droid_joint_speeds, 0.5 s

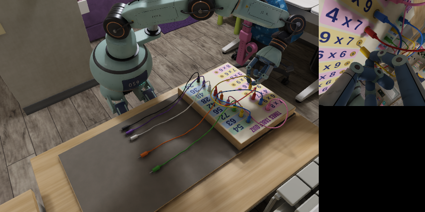R joints -44 59 42 -43 102 134, 493 298 108, 7 -72 -69, 6 -69 73, 14, tips 0 28 101, 8 -1 143, -9 0 144. Torso joints 120. Base. Camera 948 -386 780, -61 34 -72, 54 84 -7

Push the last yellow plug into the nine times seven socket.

[0.01, -0.01, 0.03, -0.01, -0.01, 0.01, 1.00, 0.000, 0.000, 0.000, 0.000, 0.000, 0.000, 0.000, 0.000, 0.000, 0.000, 0.000, 0.000, 0.000]
